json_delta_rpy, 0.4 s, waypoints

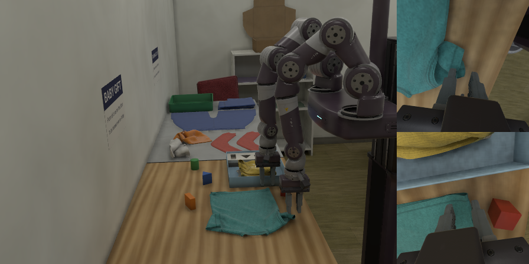R 302 -112 48, 1 0 -100, -100 0 -1, 30. L 245 122 46, 0 0 -100, -100 0 0, 24. Base. Camera 528 1400 734, 3 -96 -29, -100 -1 -5

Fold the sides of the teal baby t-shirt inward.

{"right": {"position": {"x": -1.4, "y": -2.1, "z": -30.6}, "rotation": {"roll": 0.0, "pitch": 0.1, "yaw": -0.3}, "grip": 0.29}, "left": {"position": {"x": -3.4, "y": 2.3, "z": -28.1}, "rotation": {"roll": 0.0, "pitch": 0.1, "yaw": -0.5}}, "base": {"forward": 0.2, "left": 0.0, "turn_left": 0.0}}
